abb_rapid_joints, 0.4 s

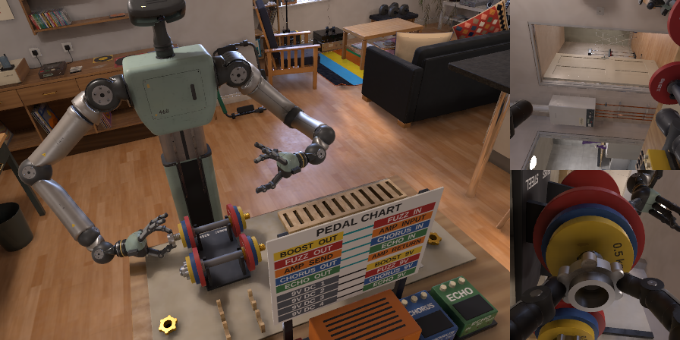R joints 22 60 -78 89 11 59 24, 398 -154 98, 19 98 8, -32 -2 95, 39, tips 0 -32 144, 23 77 145, 0 25 146, -23 79 145. L joints -5 42 11 109 -69 40 29, 436 186 291, 19 -98 4, 2 -4 -100, 100, tips 0 60 145, 23 -102 129, 0 -58 146, -23 -102 129. Torso joints 841. Base. Camera 1318 -81 980, -78 22 -59, 33 94 -8
T_ROB_R: MoveAbsJ [21.8,59.9,-77.9,88.8,11.5,59.3,23.7], vmax, fine, tool0;
T_ROB_R: g_MoveTo 39.3;
T_ROB_R: Set_thumb [0.0,-32.3,144.5];
T_ROB_R: Set_index [23.0,77.2,145.1];
T_ROB_R: Set_middle [0.0,24.6,146.1];
T_ROB_R: Set_ring [-23.0,78.6,144.6];
T_ROB_L: MoveAbsJ [-5.3,41.9,10.8,108.5,-69.1,40.4,28.6], vmax, fine, tool0;
T_ROB_L: g_MoveTo 100.1;
T_ROB_L: Set_thumb [0.0,59.6,145.2];
T_ROB_L: Set_index [23.0,-102.2,129.4];
T_ROB_L: Set_middle [0.0,-58.2,146.4];
T_ROB_L: Set_ring [-23.0,-102.3,129.2];
Set_torso [840.6];
Set_base [0.0,0.0,0.0];

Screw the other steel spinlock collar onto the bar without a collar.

T_ROB_R: MoveAbsJ [22.3,61.2,-77.9,91.9,9.1,54.9,36.3], vmax, fine, tool0;
T_ROB_R: g_MoveTo 24.6;
T_ROB_R: Set_thumb [0.0,-16.3,140.7];
T_ROB_R: Set_middle [0.0,3.1,139.0];
T_ROB_R: Set_ring [-23.0,78.4,144.6];
T_ROB_L: MoveAbsJ [-5.3,42.0,10.7,108.3,-69.1,40.5,28.4], vmax, fine, tool0;
T_ROB_L: g_MoveTo 100.2;
T_ROB_L: Set_index [23.0,-101.7,129.3];
T_ROB_L: Set_middle [0.0,-57.9,146.4];
